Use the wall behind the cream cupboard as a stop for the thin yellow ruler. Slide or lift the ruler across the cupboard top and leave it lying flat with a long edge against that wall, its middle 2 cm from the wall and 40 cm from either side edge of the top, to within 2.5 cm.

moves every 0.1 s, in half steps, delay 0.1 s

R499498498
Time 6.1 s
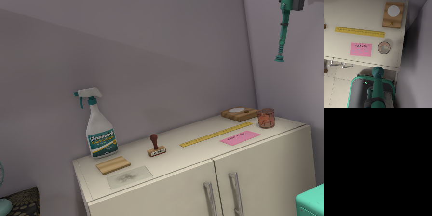C512 R596535514479596516577506564040e600453406

R488502503502496499500
R472508510505490496500
R451518517509480491500
R435528522513474490500
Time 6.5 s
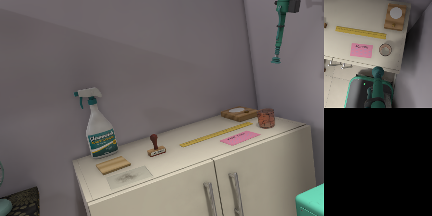C512 R591537516481597518571501570040e599453407

R425538524516470491500
R419544525516466491500
R416548524517464488500
R419554525517464488500
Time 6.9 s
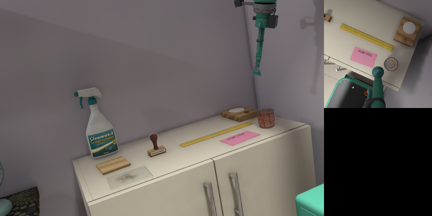C512 R571548523485596525548485586040e597455410

R423556523517464488500
R425560522517464490500
R427564523519464489500
R432566524519464489500
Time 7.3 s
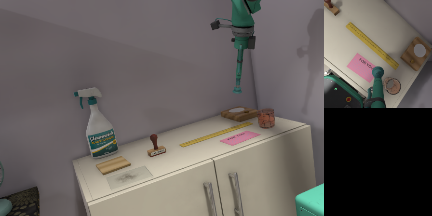C512 R557560528486594532525472593040e593457416

R436570524517464490500
R440574527517464490500
R451570528515466489500
R463562525514470492500
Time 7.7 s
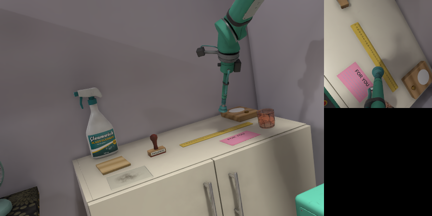C512 R544578535485591539494460591040e588461425

R476550519513478494500
R487534515509484496500
R495518509505490498500
R499506503
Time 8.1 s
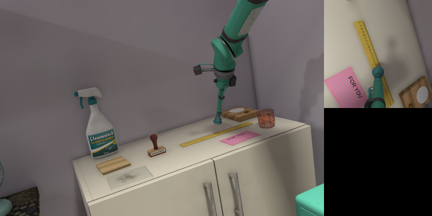C512 R541584538483589542483455588040e585464430

hold
R499498498
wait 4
R499496498
hold
hold
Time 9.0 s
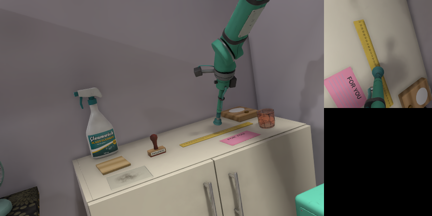C512 R541584537483589542483455588040e585464430

R500504500
R498522505495500498500
R497542512489500496500
R495550518487500495500
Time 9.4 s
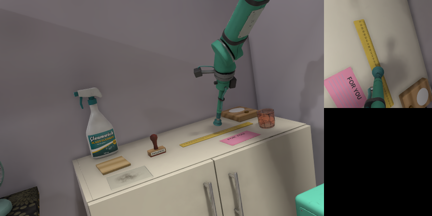C512 R541588538484590540483458589040e583467435

R494546516487502495500
R495536513
R495524509497500499460
R497514503
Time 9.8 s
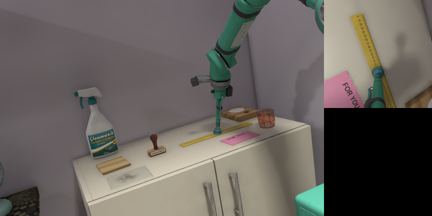C512 R540597542487594533482465592040e580471443

R498510501
hold
hold
hold
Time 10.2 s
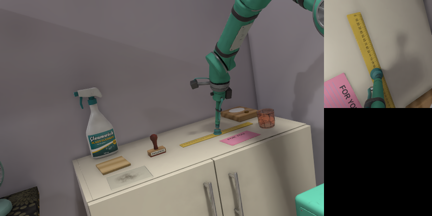C512 R539598542487594533482465592040e579472444

hold
hold
hold
hold
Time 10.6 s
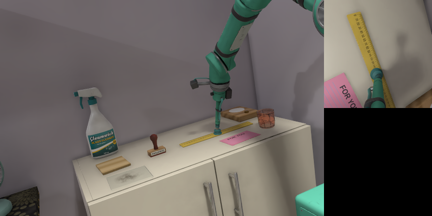C512 R540598542487594532482466592000e579472444

R500504500503500501500
hold
hold
R490494502
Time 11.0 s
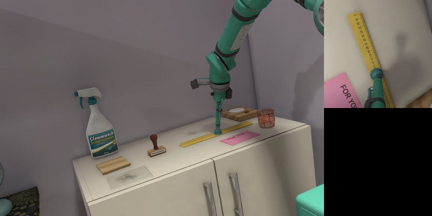C512 R540598542487594533482465592000e579472444

R478482505
R460472513
R442470523
R427476532
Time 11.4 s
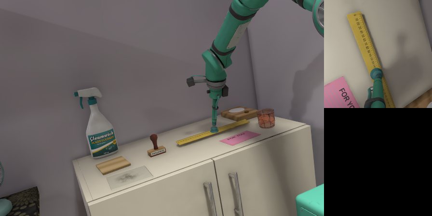C512 R534594544487594533482465592000e576473445

R418482538500500500500
R416490543
R418496547
R421500550501498502500
